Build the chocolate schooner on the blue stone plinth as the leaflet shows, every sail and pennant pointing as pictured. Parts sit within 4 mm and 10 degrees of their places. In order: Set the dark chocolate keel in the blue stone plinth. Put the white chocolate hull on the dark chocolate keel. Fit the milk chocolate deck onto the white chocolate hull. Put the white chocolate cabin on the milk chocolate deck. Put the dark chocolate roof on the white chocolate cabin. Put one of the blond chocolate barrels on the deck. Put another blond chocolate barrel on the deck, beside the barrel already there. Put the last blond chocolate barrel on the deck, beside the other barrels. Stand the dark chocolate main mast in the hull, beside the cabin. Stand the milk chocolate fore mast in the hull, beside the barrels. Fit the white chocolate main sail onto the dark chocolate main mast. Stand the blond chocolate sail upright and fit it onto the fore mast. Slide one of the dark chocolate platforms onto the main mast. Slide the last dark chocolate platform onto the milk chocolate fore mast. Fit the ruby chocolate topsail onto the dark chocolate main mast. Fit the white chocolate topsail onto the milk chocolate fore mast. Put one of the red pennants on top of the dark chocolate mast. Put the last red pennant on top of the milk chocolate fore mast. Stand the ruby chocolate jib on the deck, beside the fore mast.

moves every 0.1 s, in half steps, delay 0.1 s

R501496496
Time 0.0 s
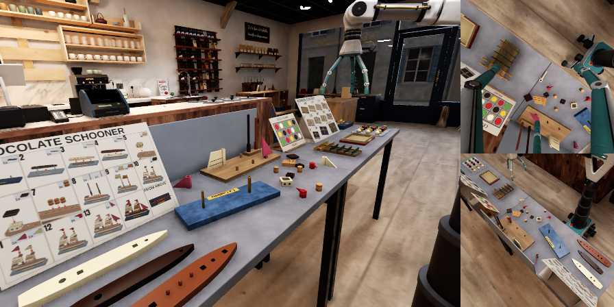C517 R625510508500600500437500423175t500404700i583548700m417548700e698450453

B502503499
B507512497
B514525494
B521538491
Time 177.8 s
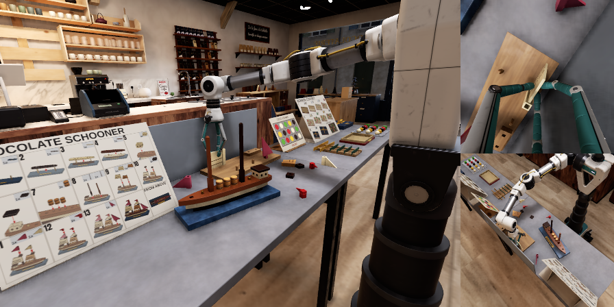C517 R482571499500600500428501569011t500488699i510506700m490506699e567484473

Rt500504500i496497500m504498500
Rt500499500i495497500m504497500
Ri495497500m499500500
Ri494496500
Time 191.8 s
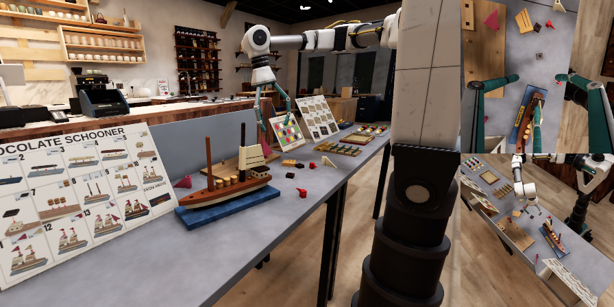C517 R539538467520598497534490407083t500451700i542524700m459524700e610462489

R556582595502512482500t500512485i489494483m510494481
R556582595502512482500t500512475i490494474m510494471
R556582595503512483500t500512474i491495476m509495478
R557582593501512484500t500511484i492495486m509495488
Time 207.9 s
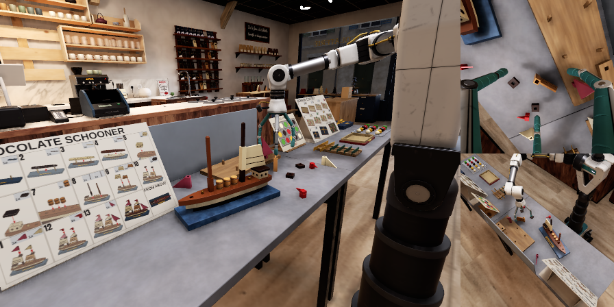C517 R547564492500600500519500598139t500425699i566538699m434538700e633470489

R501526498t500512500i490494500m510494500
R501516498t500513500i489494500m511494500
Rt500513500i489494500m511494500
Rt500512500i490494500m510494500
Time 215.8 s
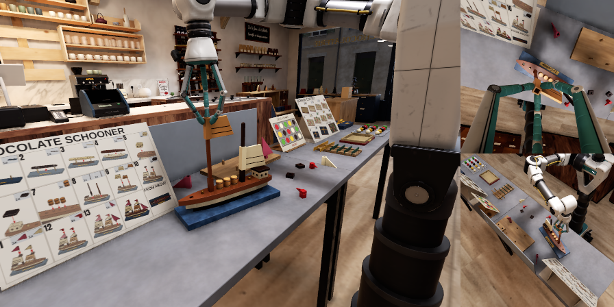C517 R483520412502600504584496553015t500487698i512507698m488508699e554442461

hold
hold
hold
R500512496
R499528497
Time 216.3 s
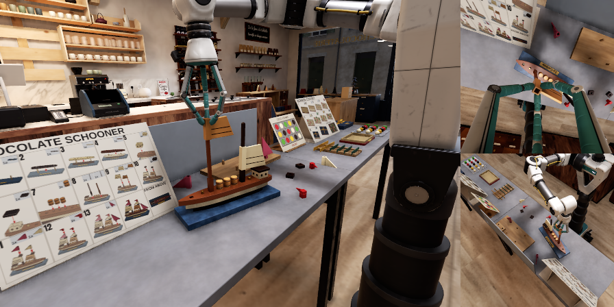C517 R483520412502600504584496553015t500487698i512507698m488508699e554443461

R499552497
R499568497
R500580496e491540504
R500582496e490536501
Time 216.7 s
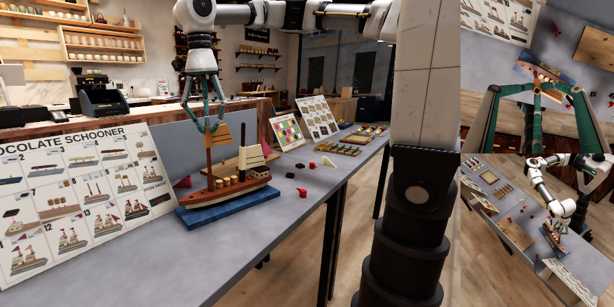C517 R483529413502600504584496553015t500487698i512507698m488508699e553448461

R499582494500502500500
R498578496
R499568497
R499552497500500500500
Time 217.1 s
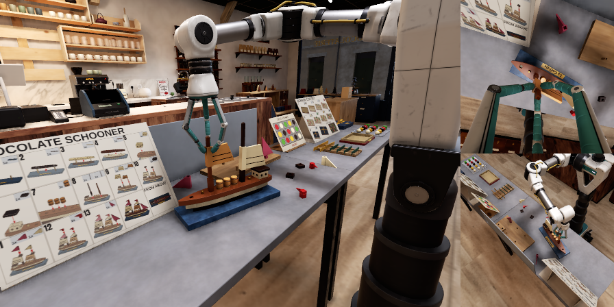C517 R483544412503600504585496553015t500487698i512507698m488508699e551454461

R499536497
R499520497
R499510497
hold
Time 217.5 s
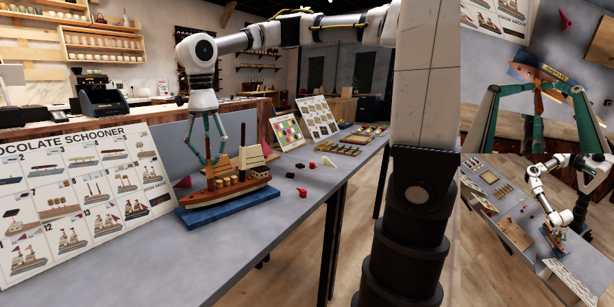C517 R482550412503600504585496553015t500487698i512507698m488508699e550457461

hold
Rt500502500i493498498m507497498
Rt500499500i499500500m500500501
Ri501500500m499500500
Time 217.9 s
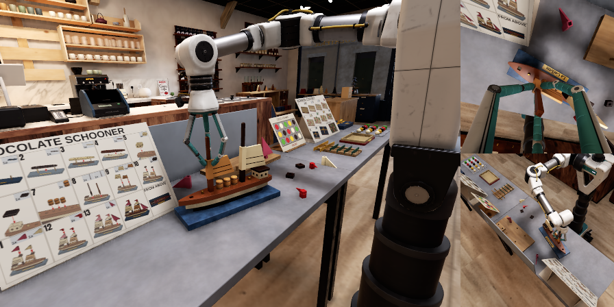C517 R482550412502600504585496553016t500486698i513508698m487508699e550457461

Rt500498500i501501500m499501500
Rt500498500i501501500m499501499
Rt500497500i502501500m498502500
Rt500491500i508504500m492504500
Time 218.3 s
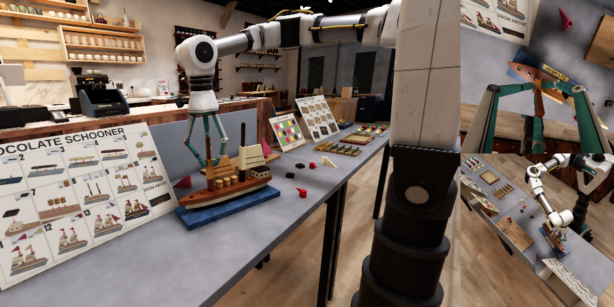C517 R482550412503600504585496553021t500484698i515509699m486509699e550457461

Rt500486501i512507500m488507500
Rt500488501m490505500
Ri505503501
hold
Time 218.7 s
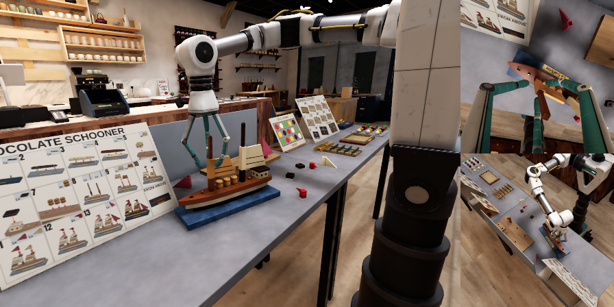C517 R483550412503600504585496553048t500470699i526515699m474515699e550457461

hold
Rt500499500
hold
R500488496
R500474496
R499450494
R499424494
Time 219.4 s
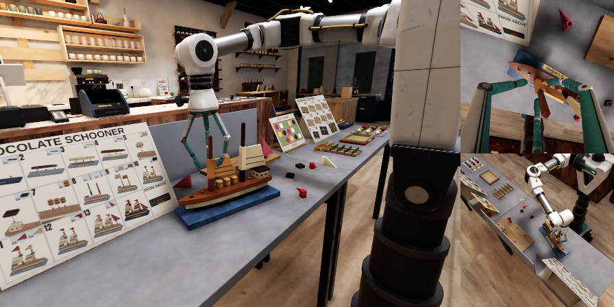C517 R482548412503600504585496553049t500468699i527516700m473515699e551456461

R497408493
R499402494
R500408496500502500500
R504414500500506500500
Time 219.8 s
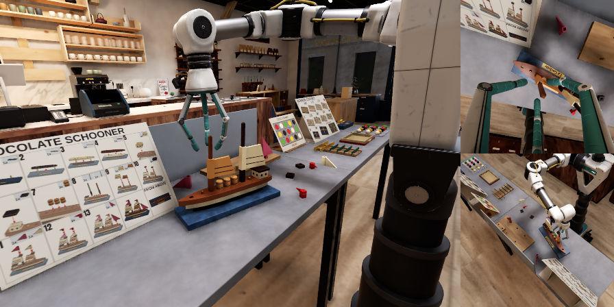C517 R482533412502600504585496553049t500468699i527516700m473515699e552448460

R519422512500510500500
R538430526500516500500
R563446547500520500500
R586466566500524500500
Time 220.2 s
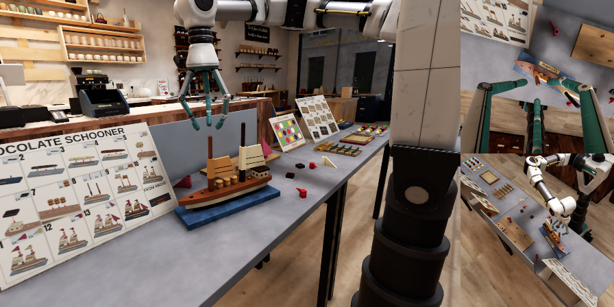C517 R486520414502600504588496547049t500468699i527515700m473515699e559441464

R602484578500528500500e607484570
R609496583500530500500
R609504583500534500500
R606516579500536500500
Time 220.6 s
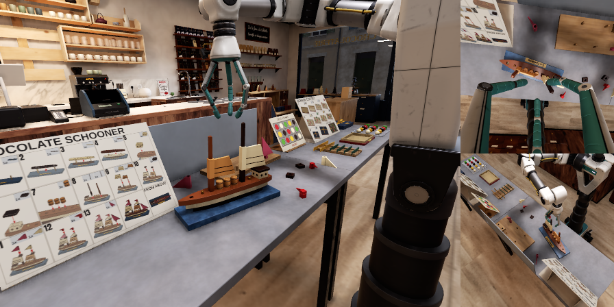C517 R503518428502600503595497532049t500468699i527515700m473515699e578439476

R604528579500538500500
R601540576500538500500
R598552573500540500500
R595564571500540500500e619540532
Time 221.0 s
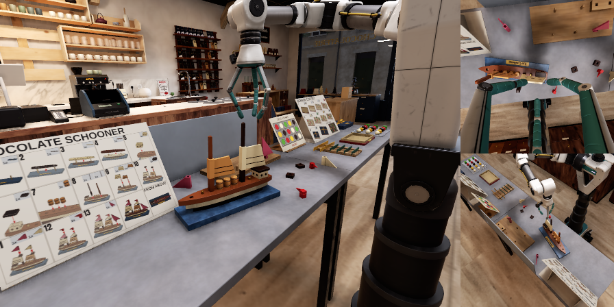C517 R521523442501600502599499510049t500468699i527515700m473515699e599444485

R591576566500540500500e614540525
R584584562499538502500
R579590559500536500500
R575596557500536500500
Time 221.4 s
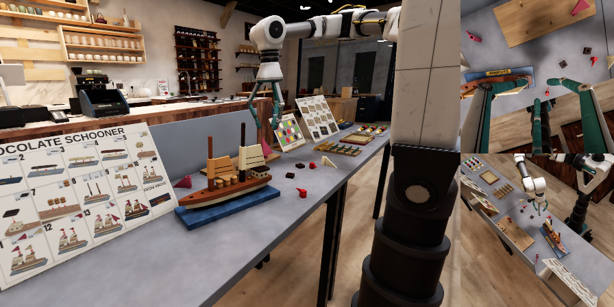C517 R538538455501600501599500484049t500468699i527515700m473515699e618452488

R574598556500534500500
R575598554500532500500
R575596554500530500500e586544495
R571594552500526500500e579538491
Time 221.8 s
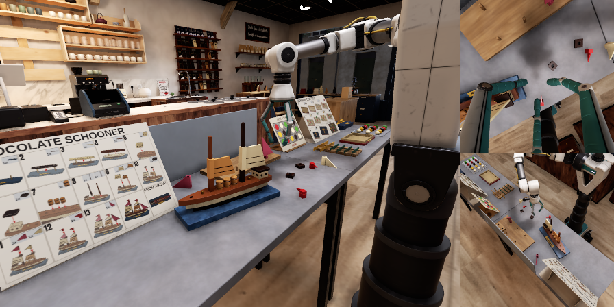C517 R549553464501600501595499467049t500468699i527515700m473515699e632460488

R563590547500524500500
R549584535500520500500
R533576523502516501500
R519568512502510501500
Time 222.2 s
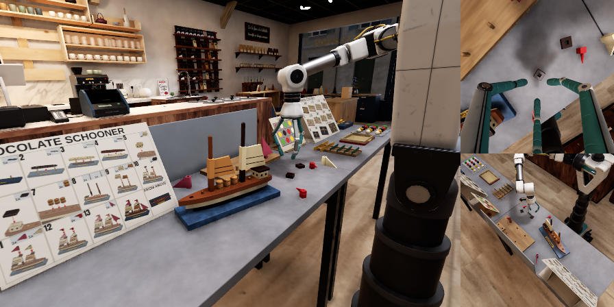C517 R559569472501600500589499455049t500468699i527515700m473515699e640466487

R508554505502508501500
R504540500
R501522498
R499510497
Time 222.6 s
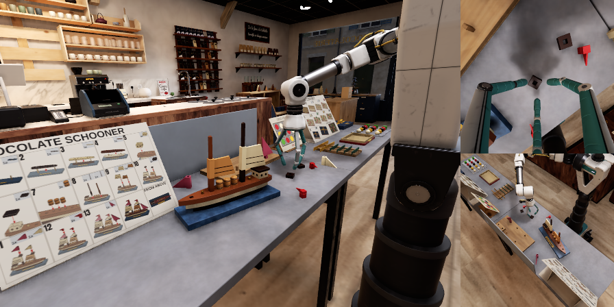C517 R561578473501600500587500451049t500468699i527515700m473515699e640469487

hold
hold
hold
R496506495499498502500
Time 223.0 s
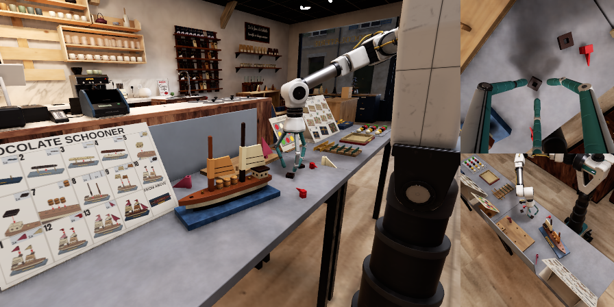C517 R561579473500600500587500451049t500468699i527515700m473515699e640470487

R494516494
R494530494
R496538495
R498536496e485510502
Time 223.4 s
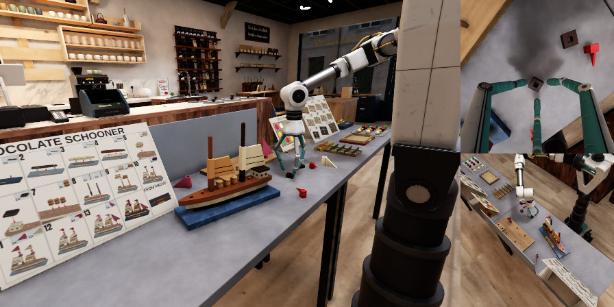C517 R560584473500600500587500451049t500468699i527515700m473515699e638471488

R500528496
R499514497
hold
hold
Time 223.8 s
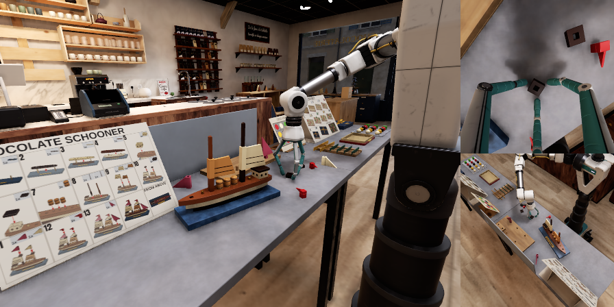C517 R560588473500600500587500451049t500468699i527515700m473515699e636472488

hold
Rt500502501i497498500m502499501
Rt500507501i492496500m506496501
Rt500512500i490495500m510494500
Rt500504499i495497499m505497499
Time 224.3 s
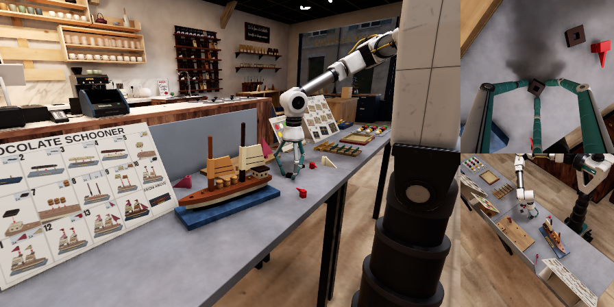C517 R560588473500600500587500451035t500476700i520512700m479512700e636472488

Rt500508498i490494497m510494497
Rt500510497i484491495m515492495
R499494497t500511497i485492495m514493496
R499482497500498500500
R498464496500496500500
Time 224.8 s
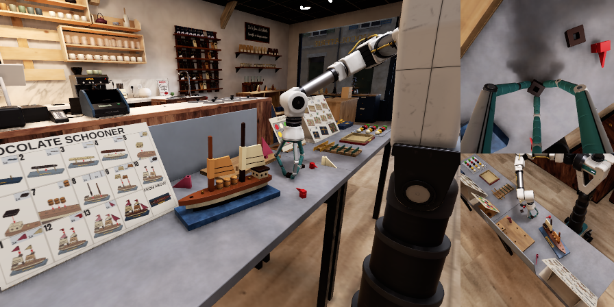C517 R560588473500600500587500451030t500479699i519511699m481510699e636472488

R492436490500490500500m514494495
R482412479500484500500
R466398464501478498500
R450394447501472498500
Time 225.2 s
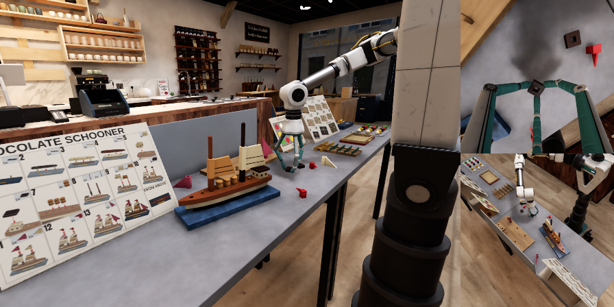C517 R558577471499600500590501457030t500479699i519511699m481510699e637468488

R436396436501466498500e443458509
R431400430500462500500e431456508
R430402427498460499500
R430404427498458499500
